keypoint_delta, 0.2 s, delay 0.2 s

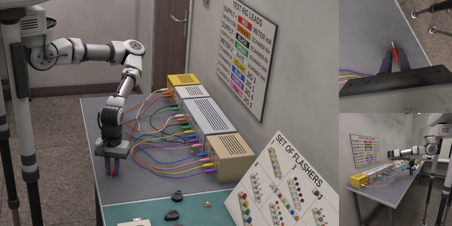R -156 934 1283, 0 100 -1, -99 0 15, 19. Base. Camera 946, 2 47 88, 100 -5 0

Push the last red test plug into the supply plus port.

R500502500481500503519500497 B500500500
